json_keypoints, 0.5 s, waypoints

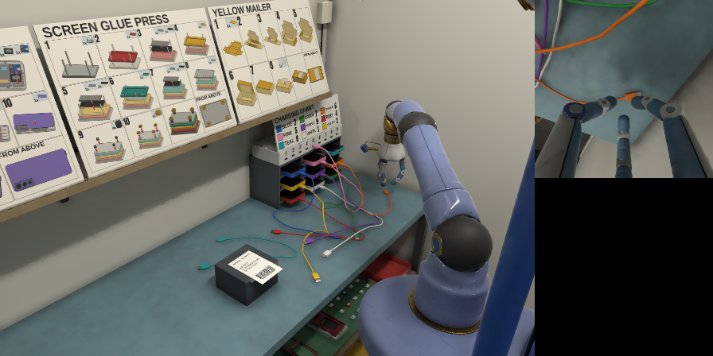R 460 -495 59, 1 -1 -100, -2 -100 1, 25, tips 0 -21 147, 18 11 147, -18 10 147. Base. Camera -130 816 759, 59 -67 -45, -75 -66 0
{"arm": {"points": [458.2, -494.7, 179.4, 460.2, -472.8, 59.3, 459.2, -517.9, 59.6], "thumb": [0.0, -20.6, 147.0], "index": [17.7, 10.5, 146.6], "middle": [-17.9, 10.2, 146.5]}, "base": [0.0, 0.0, 0.000]}

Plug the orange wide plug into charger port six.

{"arm": {"points": [463.5, -509.9, 140.3, 470.5, -488.9, 20.2, 458.5, -532.6, 20.4], "thumb": [0.0, -20.3, 147.0], "index": [17.8, 10.6, 147.1], "middle": [-17.8, 9.8, 146.8]}, "base": [0.0, 0.1, 0.000]}
